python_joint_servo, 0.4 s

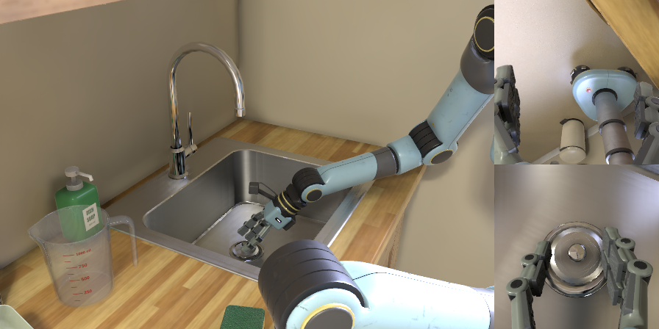R joints -6 29 84 14 -38 -157, 473 -484 29, 65 -19 -73, -29 -96 0, 52. L joints 53 0 63 0 -115 0, 615 241 280, 0 0 -100, 0 -100 0, 104. Torso joints 525. Camera 738 512 772, -23 -86 -45, -96 27 -1
right.servo_j([-0.100, 0.511, 1.471, 0.251, -0.655, -2.744])
right.gripper.move(0.052)
left.servo_j([0.931, 0.000, 1.094, 0.000, -2.009, 0.000])
left.gripper.move(0.104)
torso.move(0.525)

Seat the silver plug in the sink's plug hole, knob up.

right.servo_j([-0.160, 0.600, 1.689, 0.256, -0.809, -2.634])
right.gripper.move(0.092)
